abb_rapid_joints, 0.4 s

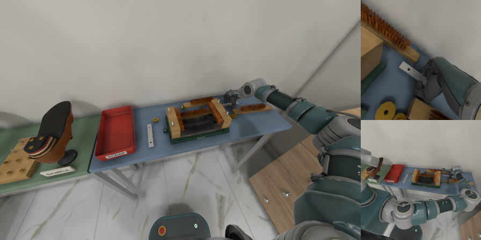R joints 77 59 -85 73 80 -45 9, 663 -365 796, 0 0 -100, 99 13 0, 9, tips 18 30 106, 18 63 108, 6 45 63, -10 42 56, -22 42 51. Torso joints 580. Base. Camera 131 -13 1299, 66 -7 -75, -11 -99 0
MoveAbsJ [77.3,59.3,-85.4,73.3,79.5,-45.3,9.5], vmax, fine, tool0;
g_MoveTo 8.9;
Set_thumb [18.2,29.7,106.4];
Set_index [17.8,62.6,107.6];
Set_middle [6.2,44.8,62.9];
Set_ring [-10.3,42.1,56.3];
Set_little [-21.9,41.7,51.1];
Set_torso [579.5];
Set_base [0.0,0.0,0.0];

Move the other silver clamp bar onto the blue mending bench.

MoveAbsJ [77.1,59.2,-85.5,73.1,79.6,-45.3,9.3], vmax, fine, tool0;
g_MoveTo 5.5;
Set_thumb [18.0,30.7,106.0];
Set_index [18.3,60.1,106.6];
Set_middle [6.2,44.8,62.8];
Set_ring [-10.5,42.3,56.1];
Set_little [-21.5,41.7,51.0];
Set_base [-0.1,0.1,0.0];
